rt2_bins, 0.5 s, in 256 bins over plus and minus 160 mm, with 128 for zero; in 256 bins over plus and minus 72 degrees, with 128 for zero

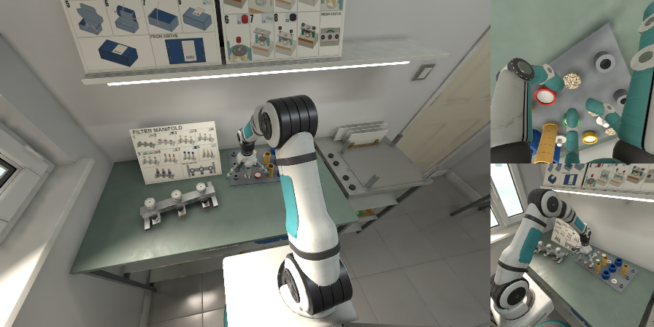R 609 58 61, 0 -1 -100, 100 -3 0, 40, tips 0 -30 132, 111 -36 131, 16 22 132, -16 22 132, -109 -35 133. Base. Camera 20 173 817, 65 -12 -75, -18 -98 0

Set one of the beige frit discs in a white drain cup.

0 128 128 96 128 128 128 187 128 127 129 133 126 124 130 131 129 126 130 129 124 127 124 128 128 128
